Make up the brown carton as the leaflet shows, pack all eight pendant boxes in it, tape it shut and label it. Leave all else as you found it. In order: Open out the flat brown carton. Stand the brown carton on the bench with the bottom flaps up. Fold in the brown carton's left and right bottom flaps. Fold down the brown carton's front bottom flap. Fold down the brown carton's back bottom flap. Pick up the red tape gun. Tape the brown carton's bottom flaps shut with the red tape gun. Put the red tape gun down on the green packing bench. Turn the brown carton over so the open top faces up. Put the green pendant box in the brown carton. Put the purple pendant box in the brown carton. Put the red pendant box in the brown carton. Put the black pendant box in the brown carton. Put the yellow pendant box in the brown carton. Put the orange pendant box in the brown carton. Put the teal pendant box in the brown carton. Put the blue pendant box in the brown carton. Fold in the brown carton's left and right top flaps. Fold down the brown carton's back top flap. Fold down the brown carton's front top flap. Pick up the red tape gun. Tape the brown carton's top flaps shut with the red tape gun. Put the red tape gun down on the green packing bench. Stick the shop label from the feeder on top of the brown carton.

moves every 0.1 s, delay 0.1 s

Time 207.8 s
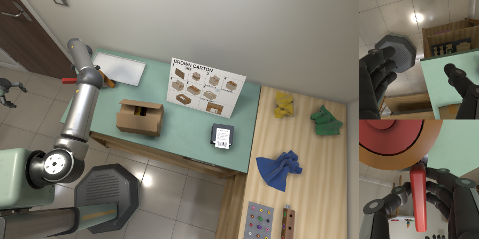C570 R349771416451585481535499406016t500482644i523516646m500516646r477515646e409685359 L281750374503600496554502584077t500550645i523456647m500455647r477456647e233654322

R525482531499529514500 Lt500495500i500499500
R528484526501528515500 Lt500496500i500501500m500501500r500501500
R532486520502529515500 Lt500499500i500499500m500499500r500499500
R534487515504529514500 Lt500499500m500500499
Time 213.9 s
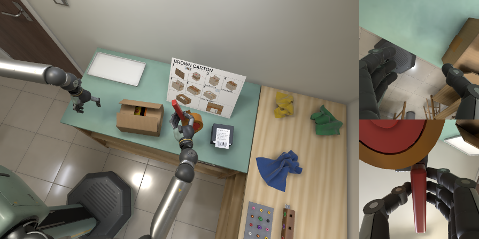C570 R500731340487535593409532475016t500483644i523517647m500516646r477515646e471700205 L379755362499600495598502519072t500546645i523457647m500456647r477456647e308657363

R498520499e500522504 L498521499e503523500
R498513499e500519503 L498514499e502518499
R498505498 L498507499e502511499
R498499498
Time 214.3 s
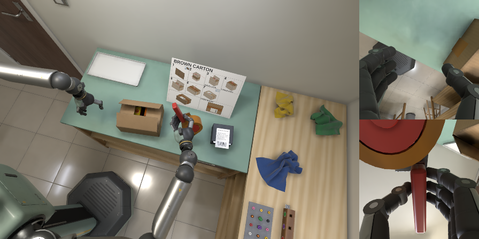C570 R501739340487535593409532475016t500483644i523517647m500516646r477515646e471709205 L379763362499600495598502519072t500546645i523457647m500456647r477456647e309666363

hold
hold
R498499500
R499499501 L499499500
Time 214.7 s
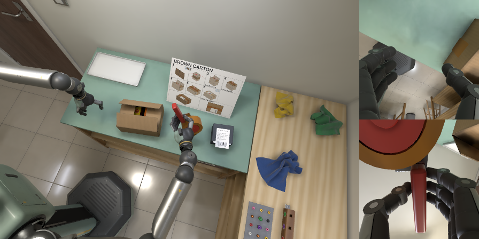C570 R500739340487535593409532475016t500483644i523517647m500516646r477515646e472710205 L379763362499600495598502519072t500546645i523457647m500456647r477456647e308667362

R508500505502504506500 L504490500499493498500
R519501511506509514500 L512479501498485495500
R524509513508512522500 L520477501496477494500
R524517512509513530500 L526480500494472493500
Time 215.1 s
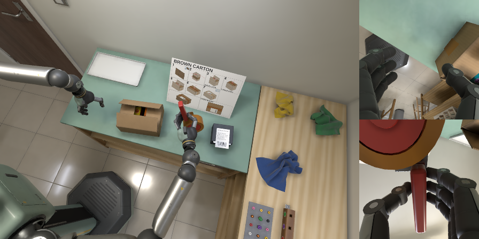C570 R507740343490528596403519485016t500483644i523517647m500516646r477515646e471713208 L383757363505600493594498534072t500546645i523457647m500456647r477456647e307666362

R521525509509513534500 L530484499493469492500
R518529505508512535500 L533488499492468492500
R516531501508511536500 L536493499491468493500
R514532499509511537500 L538497498490467493500
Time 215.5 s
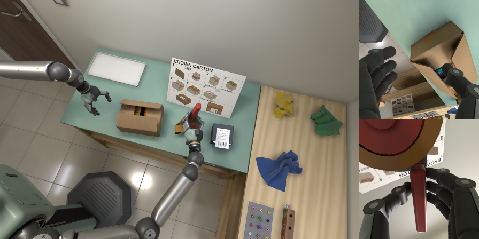C570 R517752347498512599406467502016t500483644i523516646m500516646r477515646e467726216 L398751363520597488568495573072t500546645i523457647m500456647r477456647e308669363

R513533497509511536500 L537500499489469493500
R512534495508511535500 L536502501489471493500e514516501
R509530495507509531500 L532503502489475495500
R506524495506507525500 L527502502491480496500
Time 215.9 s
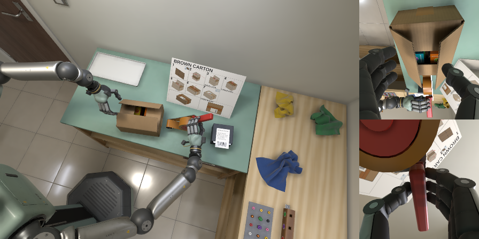C570 R524767346510502599438422508016t500482644i523515646m500516646r477516647e459739224 L416752363535592485528505596072t500546645i523457647m500456647r477456647e314676364

R503513497503505515500 L515502501494487497500
R499503499501502506500i500482491r500482492 L504500499
R498496499
hold
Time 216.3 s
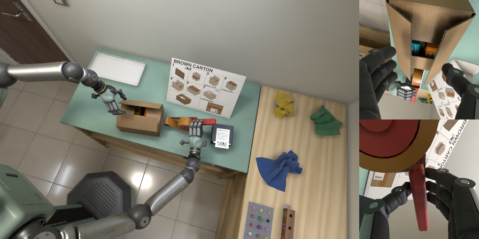C570 R526773345516500599454412507016t500482644i523515646m500516646r477516647e456742228 L422753363540590484512512599072t500546645i523457647m500456647r477456647e318680364

R498497499500500501500 L498499500
hold
R499498500501499501500 L500505500
R502497502503498499500 L502518500
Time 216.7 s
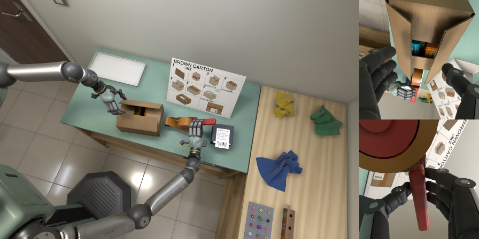C570 R526773345515500599454411507016t500482644i523515646m500516646r477516647e456742228 L422753363541590484513512599072t500546645i523457647m500456647r477456647e318680364

R503495502503498498500 L503529501
L502532501
R495497500 L499532499
R487498500 L498527498
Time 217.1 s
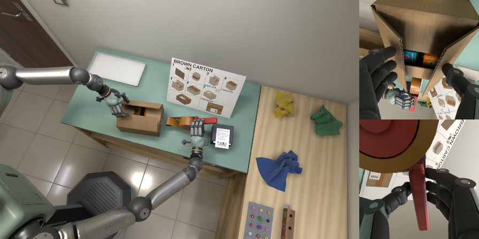C570 R528773346513497599452412504015t500482644i523515646m500516646r477516647e456738235 L424765364540590484513512598072t500546645i523456647m500456647r477456647e320686364

R482499500 L497524498
R482499501501500501500 L498520499t500499499
R486499501501500502500 L497518500500500500500
R490499501501500505500 L498515500
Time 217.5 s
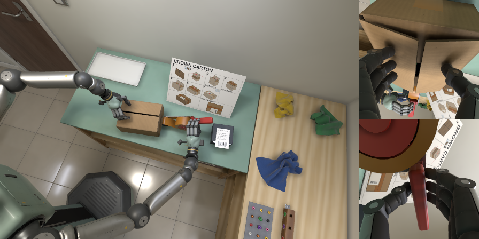C570 R521773346513497599453412503015t500482644i523515646m500516646r477516647e454744229 L423773363541590485513511599070t500544645i523456646m500456647r477456647e321692364

R494499501501500507500 L497512500t500502500
R495499501501499507500
R494498501501499506500i500484493r500480491 Lt500504501
Lt500505501
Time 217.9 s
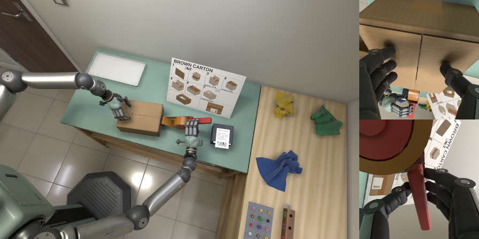C570 R520773346514497599459409503016t500482644i523513645m500515646r477517647e453746227 L424775364541590485513511599069t500543644i523456646m500456647r477456647e321693364

Ri500486494r500479491 Li500500501
Lt500506501
L498507500
Lt500506501
Lt500507501i500499501
R495497502
R495492502 Lt500508501
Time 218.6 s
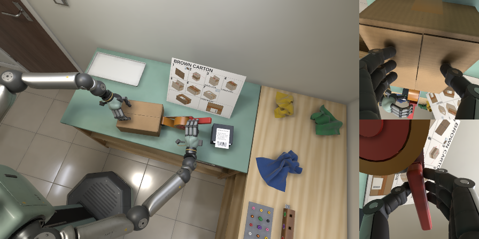C570 R520773346514496599460409502016t500482644i523513645m500515646r477517647e453746227 L423775363541590485513511599069t500543645i523457646m500456647r477456647e321693364

R495487502
R495482501i500488495 Li500498501
R496481501 Lt500509500
R496480502
